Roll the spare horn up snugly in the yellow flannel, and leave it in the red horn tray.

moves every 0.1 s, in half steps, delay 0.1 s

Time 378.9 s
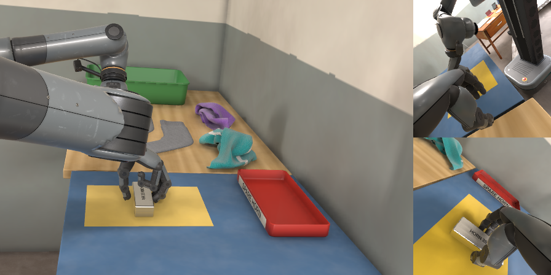C518 R479617508500600500599500517044t517517624i526577625m506577625r487542562e475550417 L451600552500600499480501598044t517483623i526423624m506423624r487460567e373558536

R487460488500480500500r500499503e528474479
R482476480500462500500e539480464
R476490475500448500500e543484453
R471496471500440500500e543484448
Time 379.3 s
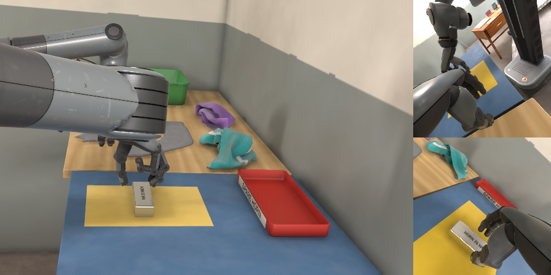C518 R476608506500600500595500532044t517517624i526577625m506577625r487540566e481543413 L451600552500600499480501598044t517483623i526423624m506423624r487460567e373558536

R469498470500440500500
R467500469500438500500e535496445
R469500470499438502500 L500502496
R469500470499440502500 L501504477
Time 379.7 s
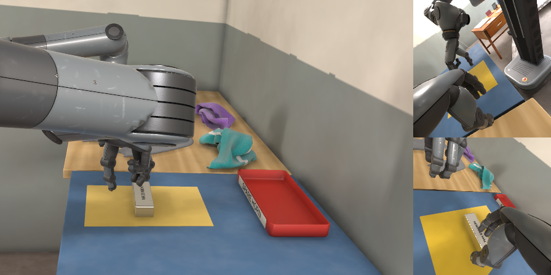C518 R469608500501600501571499571044t517516624i526577625m506577625r487540566e489540401 L451600552500600499480501598044t517483623i526423624m506423624r487460567e373558536

R471498471500440500500 L501510451
R469498470500440500500e519476458 L498518426
R469498470500440500500e516468466 L498520410
R471498471500442500500e512464475 L500522405
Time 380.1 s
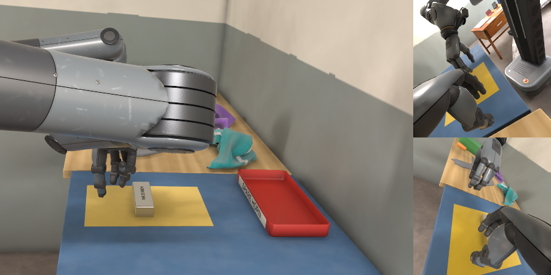C518 R462608493501600501532499595044t517516624i526577625m506577625r487540566e494537391 L451602542500600500480500598044t517483623i526423624m506423624r487460567e369560534

R474500474499448502500e509466484 L499520413
R480500481499460502500e505470489 L500514431
R486498488500472500500e502474496 L501510451
R494498493500486500500 L500506474
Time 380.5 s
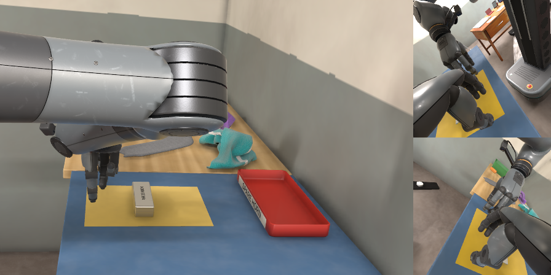C518 R456607488500600501494499600044t517516624i526577625m506577625r487540566e496530387 L451607523500600500480500598044t517483623i526423624m506423624r487460567e363563531

hold
hold
hold
L500500500
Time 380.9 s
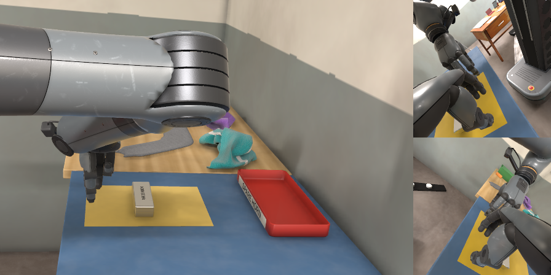C518 R456607487500600501487499599044t517516624i526577625m506577625r487540566e496528387 L450607520500600499480500598044t517483623i526423624m506423624r487460567e362564531

R500500500
R499502502
hold
hold
hold
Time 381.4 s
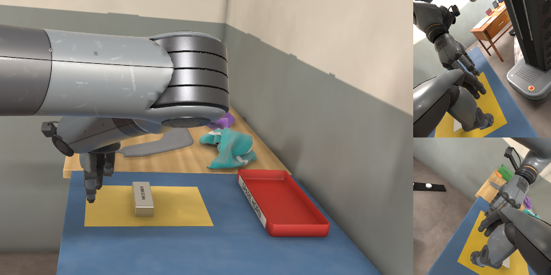C518 R455608488500600501487499599044t517516624i526577625m506577625r487540566e496528387 L450607520500600499480501598044t517483623i526423624m506423624r487460567e363564531

R500516500 L501516498
R503534499 L502534496
R503540499 L502540496
R502536501 L501536498
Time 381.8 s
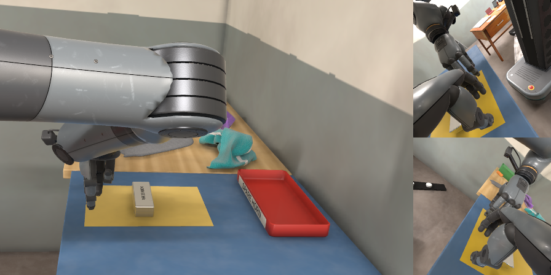C518 R456612487500600501487499599044t517516624i526577625m506577625r487540566e496531387 L451612520500600499480501598044t517483623i526423624m506423624r487460567e363565530

R500530500 L501530498
R500526500 L501526498
R500526500 L500524500
R500524500 L500524500
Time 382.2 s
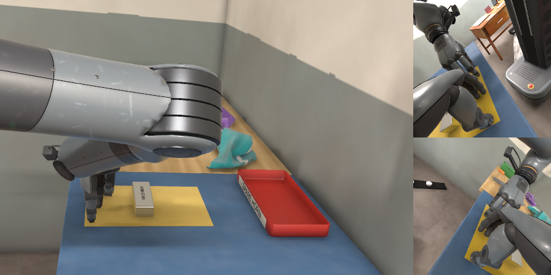C518 R456619488500600501487499599044t517516624i526577625m506577625r487540566e495537387 L451619519500600499480501598044t517483623i526423624m506423624r487460567e363567529

R500514500 L498520499
hold
Lt499500501
R502510501 Lm500499501
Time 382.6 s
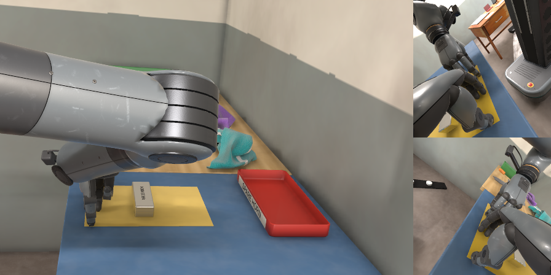C518 R456620487500600501487499599044t516517623i526577625m506577625r487540566e495539388 L451619519500600501480500598044t517483623i526424624m506423624r487460567e363568529

Rt501503500i500497500m500497500 Lt499498501i500502501m500502501
R502512501t501505500i500495500m500495500 L498516499499500502500t499495500i500504500m500504500
R503516503m500495500 L498516499i500505500m500505500
R502516505i500495500m500495500 L500516500t500494500i500505500m500505500
